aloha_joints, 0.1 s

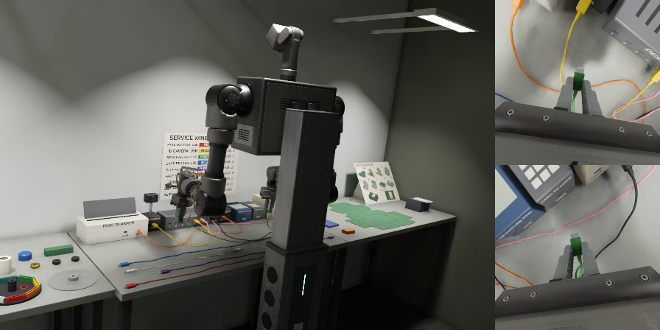R joints -4 7 -9 106 12 -89 16, 425 -278 852, 22 -7 -97, -31 -95 0, 16. L joints -4 3 -5 107 -20 -95 48, 405 234 855, 15 6 -99, 39 -92 0, 16. Torso joints 918. Base. Camera -1192 1019 1436, 81 -57 -17, -56 -82 10
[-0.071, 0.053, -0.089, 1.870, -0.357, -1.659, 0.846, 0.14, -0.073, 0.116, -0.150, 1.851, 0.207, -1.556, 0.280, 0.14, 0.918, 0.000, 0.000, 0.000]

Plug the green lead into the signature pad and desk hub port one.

[-0.030, 0.056, -0.088, 1.808, -0.407, -1.600, 0.748, 0.00, -0.055, 0.088, -0.170, 1.816, 0.141, -1.504, 0.194, 0.00, 0.918, 0.000, 0.000, 0.000]
